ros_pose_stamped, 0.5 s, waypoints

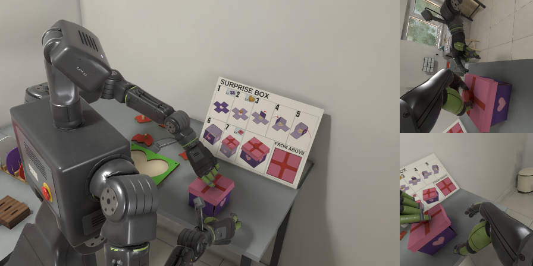R 389 -139 61, 43 72 -54, 84 -54 -6, 83, tips 15 -2 124, 24 96 125, 6 96 125, -10 40 66, -21 40 59. L 447 -31 108, 47 -16 -87, 34 94 1, 13, tips 16 -27 124, 15 -65 125, 7 -45 62, -10 -43 55, -22 -42 51. Base. Camera -274 -783 1040, 54 61 -58, 77 -63 5
right_pose: {position: {x: 0.3890, y: -0.1390, z: 0.0612}, orientation: {x: -0.779, y: -0.406, z: -0.407, w: 0.251}}
right_gripper: {position: 0.0828}
right_thumb: {thumb_x: 0.0152, thumb_y: -0.0020, thumb_z: 0.1243}
right_index: {index_x: 0.0236, index_y: 0.0959, index_z: 0.1254}
right_middle: {middle_x: 0.0063, middle_y: 0.0956, middle_z: 0.1253}
right_ring: {ring_x: -0.0099, ring_y: 0.0399, ring_z: 0.0664}
right_little: {little_x: -0.0212, little_y: 0.0396, little_z: 0.0592}
left_pose: {position: {x: 0.4471, y: -0.0311, z: 0.1082}, orientation: {x: 0.165, y: 0.952, z: -0.041, w: 0.253}}
left_gripper: {position: 0.0132}
left_thumb: {thumb_x: 0.0156, thumb_y: -0.0268, thumb_z: 0.1243}
left_index: {index_x: 0.0150, index_y: -0.0647, index_z: 0.1247}
left_middle: {middle_x: 0.0068, middle_y: -0.0454, middle_z: 0.0623}
left_ring: {ring_x: -0.0104, ring_y: -0.0429, ring_z: 0.0554}
left_little: {little_x: -0.0221, little_y: -0.0422, little_z: 0.0506}
base: {forward: 0.0000, left: 0.0000, turn_left: 0.000}

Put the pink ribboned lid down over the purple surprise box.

right_pose: {position: {x: 0.3889, y: -0.1388, z: 0.0611}, orientation: {x: -0.779, y: -0.406, z: -0.407, w: 0.250}}
right_gripper: {position: 0.0829}
right_index: {index_x: 0.0238, index_y: 0.0957, index_z: 0.1251}
right_middle: {middle_x: 0.0063, middle_y: 0.0958, middle_z: 0.1253}
right_ring: {ring_x: -0.0100, ring_y: 0.0400, ring_z: 0.0665}
right_little: {little_x: -0.0209, little_y: 0.0396, little_z: 0.0591}
left_pose: {position: {x: 0.4435, y: -0.0281, z: 0.0987}, orientation: {x: 0.165, y: 0.951, z: -0.041, w: 0.257}}
left_gripper: {position: 0.0000}
left_thumb: {thumb_x: 0.0158, thumb_y: -0.0367, thumb_z: 0.1221}
left_index: {index_x: 0.0162, index_y: -0.0550, index_z: 0.1220}
left_ring: {ring_x: -0.0106, ring_y: -0.0432, ring_z: 0.0554}
left_little: {little_x: -0.0214, little_y: -0.0414, little_z: 0.0511}
